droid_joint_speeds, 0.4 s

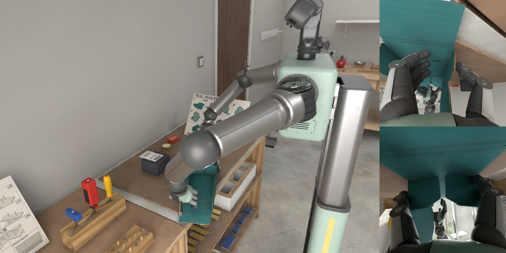R joints 71 40 -115 84 -27 28 -54, 477 -89 865, -15 69 -71, -98 -21 1, 126, tips 0 -81 142, 23 67 148, 0 79 144, -23 84 140. L joints 79 55 -124 101 -21 7 -36, 473 189 873, 11 -54 -83, 98 21 -1, 50, tips 0 34 145, 23 -33 147, 0 -33 147, -23 -33 147. Torso joints 868. Base. Camera 86 1073 1654, 34 -85 -40, -93 -36 -3

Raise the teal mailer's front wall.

[0.00, 0.00, 0.00, 0.00, 0.00, 0.00, 0.00, 0.00, 0.000, -0.007, -0.003, 0.000, 0.009, -0.001, 0.000, 0.000, 0.000, 0.000, 0.007, -0.006, -0.06, -0.05, 0.01, 0.31, -0.02, -0.46, 0.10, 0.60, 0.000, 0.000, 0.000, 0.000, 0.000, 0.000, 0.000, 0.000, 0.000, 0.000, 0.000, 0.000, 0.000, 0.000, 0.000, 0.000]
